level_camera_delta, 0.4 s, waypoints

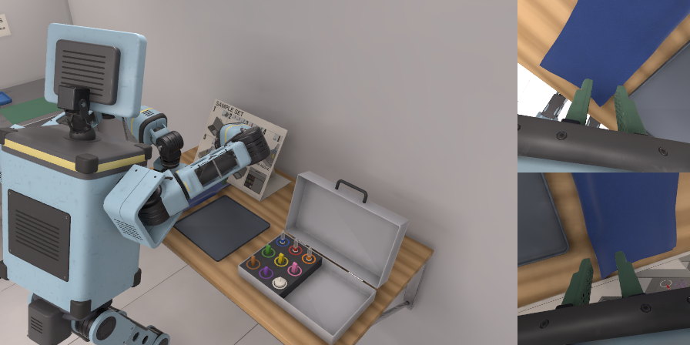R -150 959 1377, -18 97 16, -70 -24 67, 30. L -322 914 1247, -11 99 9, 94 13 -31, 30. Base. Camera 1022, 0 56 83, 100 0 0

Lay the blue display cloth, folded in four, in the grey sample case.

R473458471488551506500 L495493577491432486500 B500500500
